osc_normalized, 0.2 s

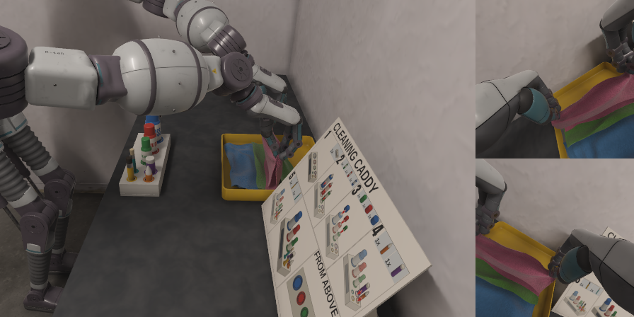R 854 -314 130, 13 1 -99, 99 -1 13, 0, tips 21 50 153, 32 63 155, 7 62 154. L 853 -116 127, 12 0 -99, -99 1 -12, 0, tips 20 -49 154, 30 -63 155, 6 -61 154. Base. Camera 686 -1106 611, 6 84 -54, 100 -4 6

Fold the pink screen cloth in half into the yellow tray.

[0.000, 0.000, 0.000, 0.000, 0.000, 0.000, 1.00, 0.000, 0.000, 0.000, 0.000, 0.000, 0.000, 0.000, 0.000, 0.000, 0.000, 0.000, 0.000, 0.000, 0.000, 0.000, 1.00, 0.000, 0.000, 0.000, 0.000, 0.000, 0.000, 0.000, 0.000, 0.000, 0.000, 0.000, 0.000]
